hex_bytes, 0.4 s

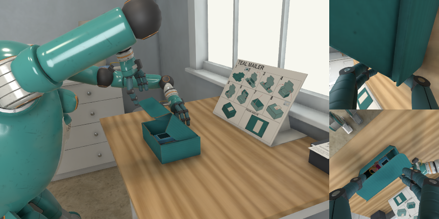R -113 290 973, 21 96 19, 23 -24 94, 80, tips 0 -49 146, 12 48 146, -12 48 146. L 51 479 1087, 28 65 -71, -24 76 61, 28, tips 0 23 145, 12 -23 147, -12 -22 146. Base. Camera 524, -2 34 94, 100 7 0

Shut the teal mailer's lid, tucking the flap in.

76E9D790F61B698FB75E9800800800800800800800800800800800800800800800C6C80080080080080E7FC800800800800800800
